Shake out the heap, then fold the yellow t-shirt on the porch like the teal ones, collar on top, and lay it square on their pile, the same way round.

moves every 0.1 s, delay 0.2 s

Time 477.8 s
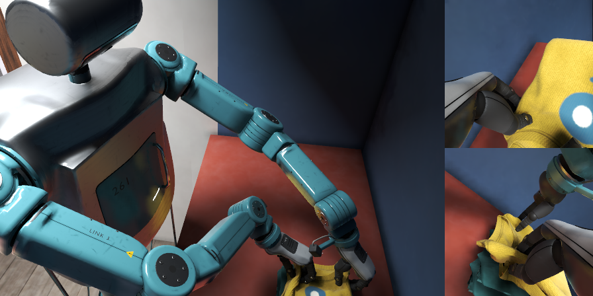C539 R548699376515599494591484461005t512538623i521556625m504559625e476635331 L575700370485598508414483547004t519462624i521443625m504444625e526637441

R497503501499500498500m500504500e502496501 L503502499i500497500m500497500
R497503501499500498500t501491500i500509500m500507500e501497501 L503502499t497510499i500494500m500495500
R497503500m500505500e501499500 L503502499i500497501m500498500
R497503501t500490500i500508500m500507500 L503501499t499509500i500495500m500496500
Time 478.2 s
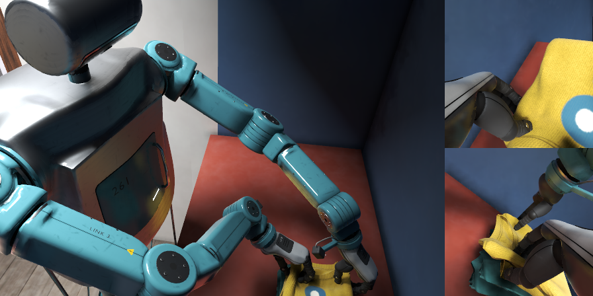C539 R546700376519598492590480462022t516529624i521565625m504565625e477634331 L577701370484598509414481547020t514471624i521436625m504436625e525636438

R497503501t500489500i500507500m500506500 L503501499t500507500i500495500m500496500
R497503501t500487500i500507500m500507500 L503501498t501507500i500493500m500495500
R496502501t499486500i500507500m500507500 L503501498t501506500i500492500m500496500
R496502501t499487500m500506500 L503500498t502506500i501491500m500496500
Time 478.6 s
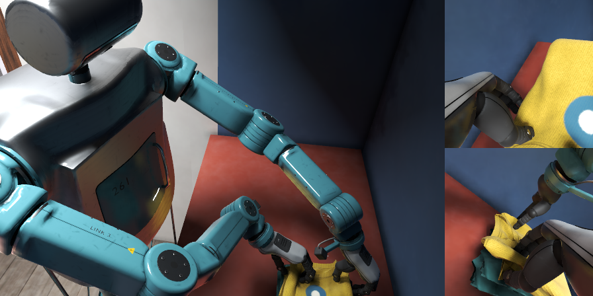C539 R546700377520598492590479462034t516524623i521574625m504572625e477633331 L578701369484598509414481547034t513480624i521432625m504431625e525636437

R496502501t499485500i500505500m500506500 Lt502505500i500494500m500495500
R497501501t499498501i500502500 L502500499t502504500i500498500
R498500501t500512500i500495500m500497500 L502500499
Rt500503501i500498501m500498501 Lt501500500
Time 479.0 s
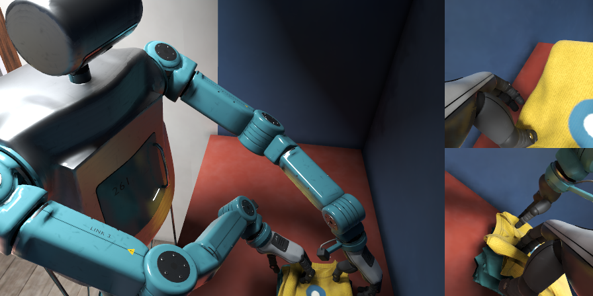C539 R544700377519598492590479462056t515510623i521581625m504580625e477634331 L579701369484598509414481547047t515487624i521423625m504425625e525635435

Rt500501500i500499500m500499500 Lt500498501
Rt501512498i500490499m500495499 Lt500496501
Rt500502500i500497500m500498500 Lt500495501
Rt500507499i500494499m500497500
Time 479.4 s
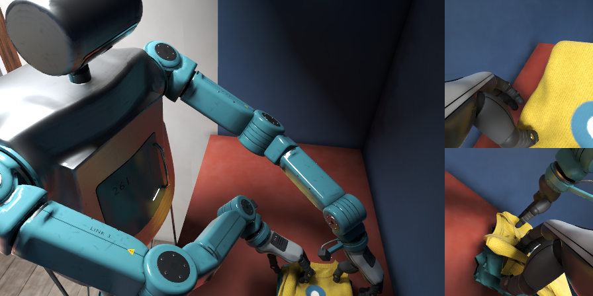C539 R544700377519598492590479462049t515515624i521579626m504579625e477634331 L579701368484598509414481547049t515487624i521423625m504424625e525635435

Rt500513497i500490498m500493499 Lt500496500
Rt501512498i500491499m500494499
Rt500505500i500496500
R499501500t500499501m500497500
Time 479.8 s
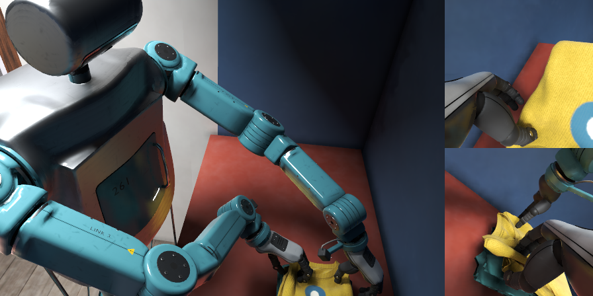C539 R544700377519598492590479462027t516529622i521568624m504573624e477634331 L579701368484598509414481547044t515483625i521423625m504424625e525635435

Rt499497501
R499501500t500497501m500498501
Rt500497501i500500501 Lt500498499
hold
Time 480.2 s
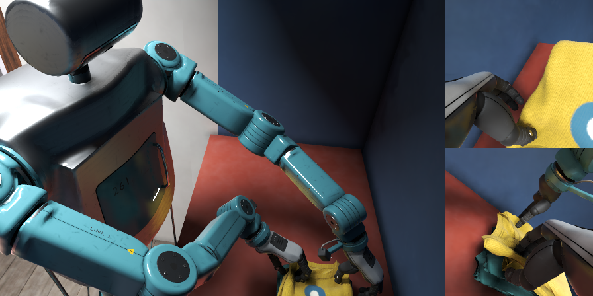C539 R544700377519598492590479462024t516530623i521567624m504570624e477634331 L579701368484598509414481547044t515483625i521423625m504424625e525635435

hold
R500497500m500498500 L500497500t499500500m500499500
R500493500t500498501i500501500m500499500 L500493500t499501500i500498500m500498500
R500488500t500493501i500506500m500504500e500497496 L501487500t500502500m500498500
R500484500t500489500i500510500m500509500e499499495 L500484500
R500483500501500501500t500490500i500509500m500509500e499500494 L500482500t500502500e506491505
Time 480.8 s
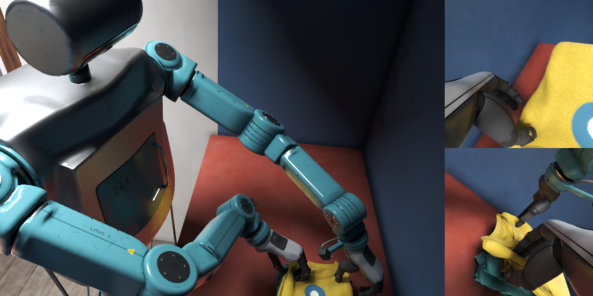C539 R543699377519598492590479462027t515527624i521568625m504569625e477633330 L579699368484598509414481547044t515482624i521423625m504423625e526635435

R500483500501500502500e499500495 L500483500
R499483500501500503500e500497495 L500483500
R498483500 L500482500
R498482500501500502500 L500482500
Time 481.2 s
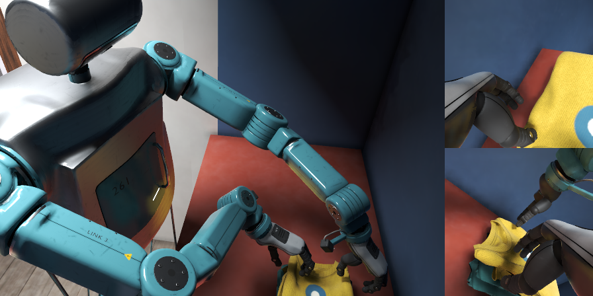C539 R543692378518598493590481462047t515516624i521578626m504578625e477633328 L579692368484598509414482547047t515484624i521422625m504422625e528632437

R497483500501500502500 L500483500
R497486500501500502500 L500486500
R498490500 L500490500
R500494500500500501500
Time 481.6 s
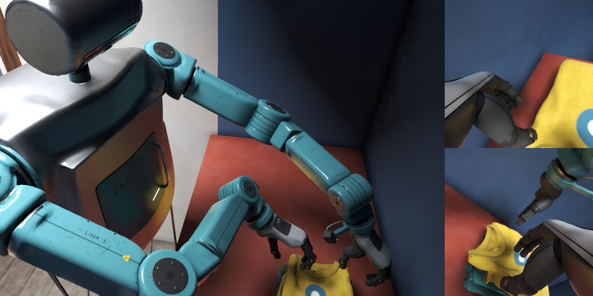C539 R542684378515599494591484462048t515515624i521578626m504579625e478630326 L579685368484598509414482547048t515485624i521422625m504422625e529629439

L500499500
hold
hold
R496498501 L496495502
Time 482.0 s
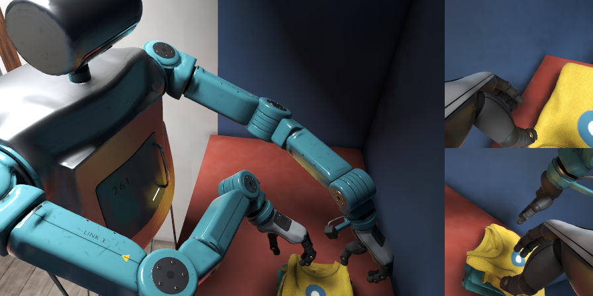C539 R542682378513599495591486462048t515515624i521578626m504579625e478628325 L579682368484598509414482547048t515485624i521422625m504422625e530628439

R491496502 L491489504500501500500
R487492503500501501500 L486482508
R484490504501501502500 L482477509500501500500
R482489504 L480475510499502499500
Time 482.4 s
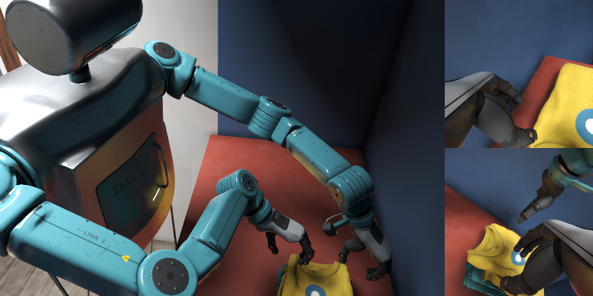C539 R540681378513599495591486462048t515515624i521578626m504579625e478628325 L578680369484598509414482548048t515485624i521422625m504422625e530628441

R481489504500500501500e504488496 L480475510
R482489505500500501500e507480497 L480475510500501500500
R482489505500500502500e506480498 L480474510500501500500
R482489504500500502500e505483498 L480474510500502500500
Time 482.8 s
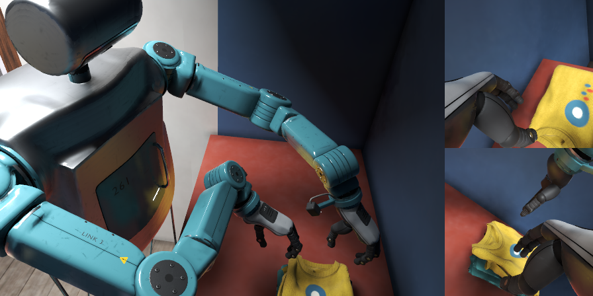C539 R532676380512599496591488461048t515515624i521578626m504579625e479625323 L570670373486599508415484550048t515485624i521422625m504422625e532627450

R481489504501500502500e503488499 L480475509
R481490504501500502500 L480475509500501500500
R482489504 L481474510500501499500
R482489504500500502500 L480475510500502499500e503489510
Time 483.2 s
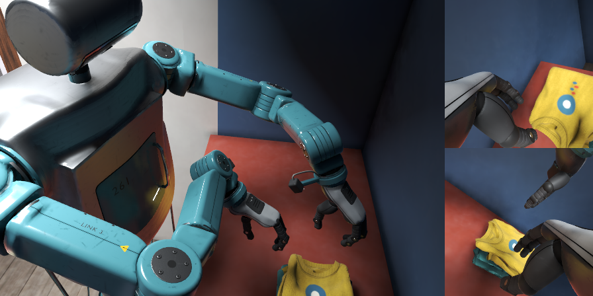C539 R524672382510599496592490461048t515515624i521578626m504579625e481618322 L561659377487599508416484551048t515485624i521422625m504422625e533625456

R483489505 L481476509
R486492504 L484480507500501500500
R490494502500500501500 L489485506
R495497501 L494492503
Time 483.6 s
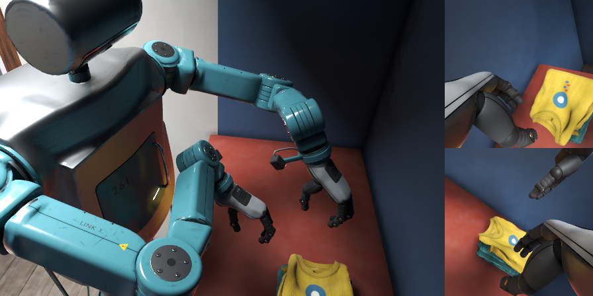C539 R517667383508600497592492461048t515515624i521578626m504579625e481617322 L554649381489599508416486553048t515485624i521422625m504422625e534620460

hold
hold
R500500500
Rt500498500i500502500m500502500 Lt500502500i500498500m500498500
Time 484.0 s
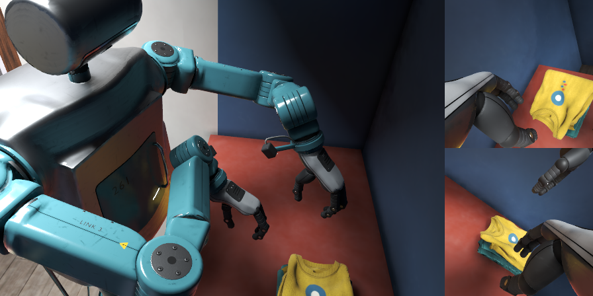C539 R514665384507600497592493461048t515515624i521578626m504579625e481617322 L550644383489599508417486553048t515485624i521422625m504422625e534619461

R500499499 L499500503
R500498498i500502500e501493497 L497500506t500503500i500498500m500497500
R499497497500499501500t500496500i500504500m500504500e502488495 L494501509499500500500t500504500i500496500m500496500
R499496496t500498500i500502500m500502500e501488494 L493501512t500502500i500498500m500498500
R499496495501499501500t500494500i500506500m500506500e500489493 L493500513t501506500i500494500m500494500
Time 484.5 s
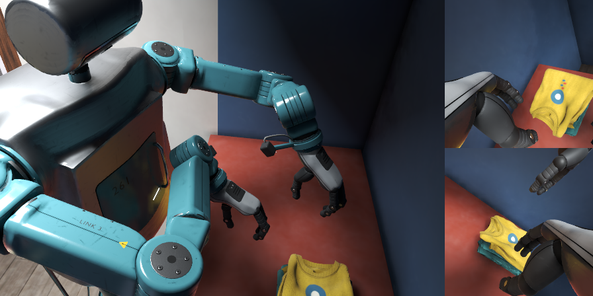C539 R514665383507600497592493461052t515513624i521580626m504580625e481616322 L549644384489599508417486554052t515487624i521420625m504419625e534619462

R499495495t500498500i500502500m500502500e500488493 L493499513500500499500t501502500i500498500m500498500
R499496494t500493500i500507500m500507500e500488494 L493500512t500507500i500494500m500493500
R499496495500499500500t500497500i500502500m500502500e500487496 L493500513t500502500i500499500m500499500
R499495495500499501500t500493500i500507500m500507500e499491494 L492501513t500507500i500494500m500494500
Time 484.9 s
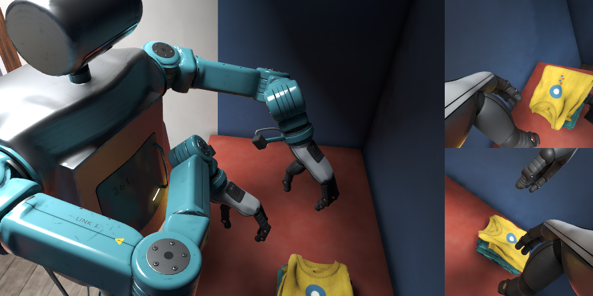C539 R513663382506600498592494462061t515509624i521585626m504585625e482610319 L546644389489599507417487554061t515491624i521415625m504415625e533620467

R499495495500499501500t500497500i500502500m500502500 L492501513500500500500t500501500i500499500m500499500
R500495495t500492500i500507500m500507500 L493500513t500506500i500494500m500494500
R499496495500499501500t500497500i500503500m500503500 L493499513t500501500i500498500m500499500
R499496495t500493500i500508500m500508500 L493500513500500500500t500507500i500493500m500493500
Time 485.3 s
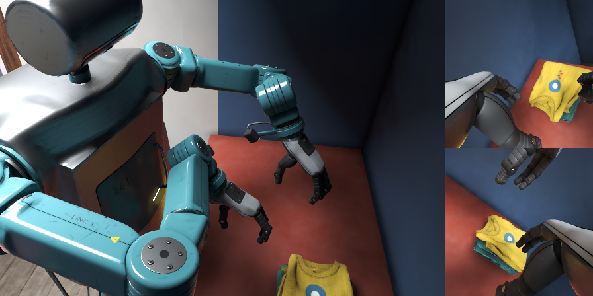C539 R513661379505600498593495463073t515503625i521591626m504591625e481607317 L543644395490599506416488554071t515496624i521410625m504410625e531620473

R499496495500499501500t500497500i500503500m500504500 L493501513t500502500i500499500m500498500
R499496495t500492499i500507499m500508500 L493500513499500499500t500506500i500494500m500494500
R499496495500499500500t500496500i500503500m500503500 L493499512t500502500i500498500m500498500
R499496496t500493499i500507499m500507500 L494500510t500507500i500493500m500493500
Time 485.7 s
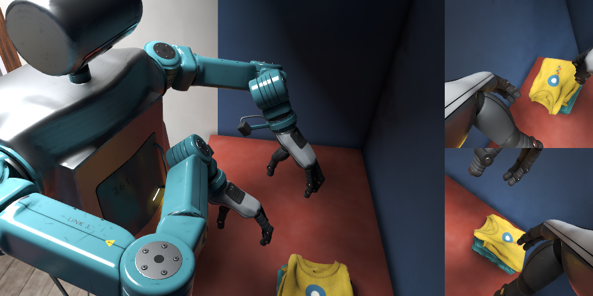C539 R512659377504600498594496465087t515496625i521598626m504598625e480605314 L539644401491599506416489554081t515501624i521405625m504405625e530620479

R500497497 L495501507t500509499i500492499m500491500
R500499498
L500500501
Rt500499500
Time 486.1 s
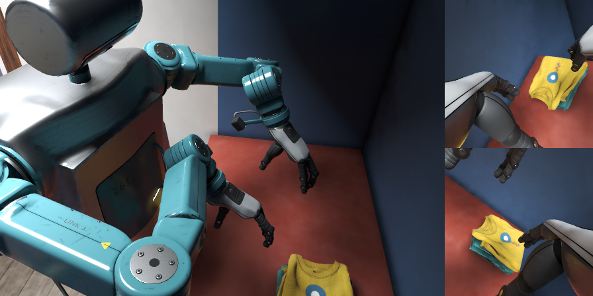C539 R512658376504600498594496466096t515489623i521604625m504605626e480604312 L537644405491599505416490554096t515510624i521396625m504396626e528620484

hold
hold
hold
hold
hold
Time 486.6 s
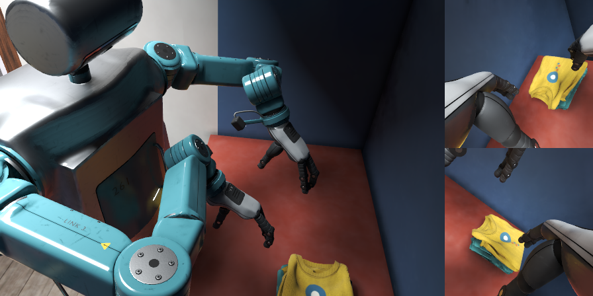C539 R512658375504600498594496466096t515488623i521604625m504606626e479604312 L537644405491599505416490554096t515512623i521394624m504394626e528620484

hold
hold
hold
hold
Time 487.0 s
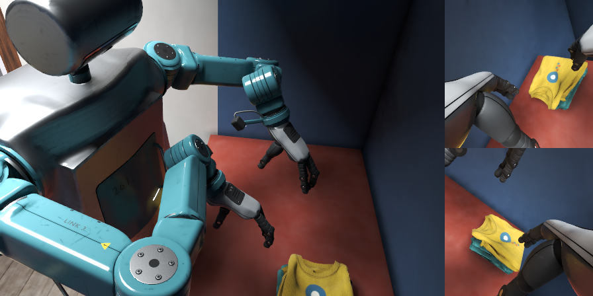C539 R512658375504600498594496466096t515488623i521604625m504606626e479604312 L537644405491599505416490554096t515512623i521394624m504394626e528620484

hold
hold
hold
hold
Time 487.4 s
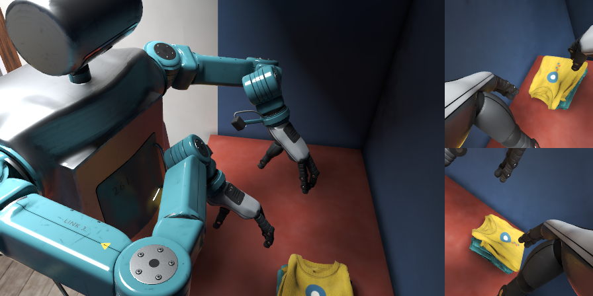C539 R512658375504600498594496466096t515488623i521604625m504606626e479604312 L537644405491599505416490554096t515512623i521394624m504394626e528620484

done
